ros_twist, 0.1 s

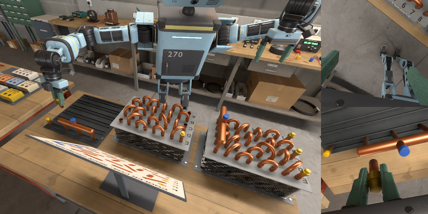R 459 -655 212, 21 -8 -98, 37 93 0, 19. L 409 331 441, 0 0 -100, 0 -100 0, 110. Base. Camera 1027 -200 705, -74 6 -67, 4 100 5

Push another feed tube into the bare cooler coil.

right_twist: {linear: {x: 0.033, y: 0.221, z: 0.087}, angular: {x: 0.03, y: 0.02, z: -0.01}}
right_gripper: {position: 0.000}
left_twist: {linear: {x: 0.000, y: 0.000, z: 0.000}, angular: {x: 0.00, y: 0.00, z: 0.00}}
left_gripper: {position: 0.110}
cmd_vel: {linear: {x: 0.000, y: 0.000}, angular: {z: 0.00}}
